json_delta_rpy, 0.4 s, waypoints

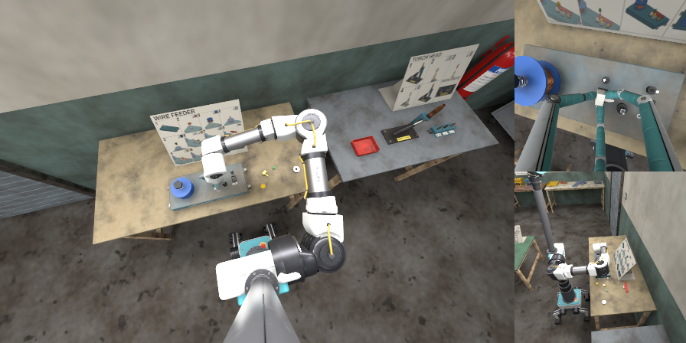R 452 129 79, 17 20 -97, -29 -93 -24, 16, tips 0 -13 199, 12 8 199, -13 8 198. Base. Camera 116 -17 978, 35 -8 -93, -24 -97 0

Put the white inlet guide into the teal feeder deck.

{"arm": {"position": {"x": -1.8, "y": -1.7, "z": -7.3}, "grip": 0.00, "thumb": {"thumb_x": 0.0, "thumb_y": 16.1, "thumb_z": -5.3}, "index": {"index_x": -24.2, "index_y": -14.6, "index_z": -11.3}, "middle": {"middle_x": 22.6, "middle_y": -11.4, "middle_z": -9.9}}, "base": {"forward": 0.1, "left": -0.1, "turn_left": 0.0}}
